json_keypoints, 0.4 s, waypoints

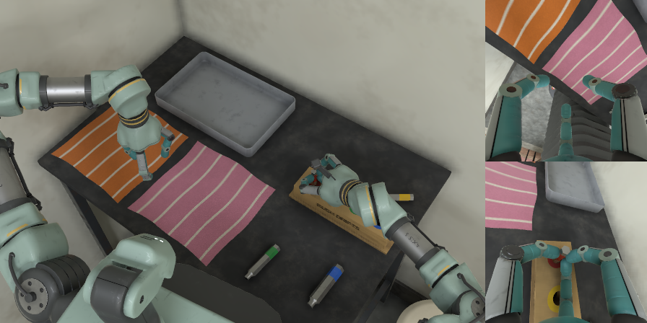R 593 -36 78, 45 68 -57, 82 -57 -3, 8, tips 0 -19 133, 5 5 132, -8 5 131. L 409 298 168, 0 0 -100, 87 -50 0, 60, tips 0 38 147, 33 -19 147, -33 -19 147. Base. Camera -110 -266 1153, 50 31 -81, 46 -89 -5
{"right": {"points": [538.7, -118.2, 146.9, 581.7, -28.2, 78.7, 604.7, -44.3, 77.7], "thumb": [0.0, -19.1, 132.7], "index": [5.3, 5.2, 132.3], "middle": [-8.2, 4.9, 131.2]}, "left": {"points": [408.8, 297.5, 288.3, 443.6, 277.8, 168.3, 374.5, 317.7, 168.3], "thumb": [0.0, 37.8, 146.8], "index": [32.8, -19.0, 146.6], "middle": [-33.0, -18.8, 146.7]}, "base": [0.0, 0.0, 0.000]}

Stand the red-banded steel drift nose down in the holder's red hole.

{"right": {"points": [540.3, -117.1, 149.0, 577.8, -26.4, 77.3, 609.0, -48.4, 76.0], "thumb": [0.0, -25.2, 132.9], "index": [10.2, 7.4, 132.4], "middle": [-12.8, 8.7, 131.3]}, "left": {"points": [408.7, 297.7, 288.3, 443.8, 277.8, 168.3, 374.2, 318.0, 168.2], "thumb": [0.0, 37.7, 146.8], "index": [33.0, -19.2, 146.8], "middle": [-32.8, -18.6, 147.0]}, "base": [0.2, 0.0, 0.000]}
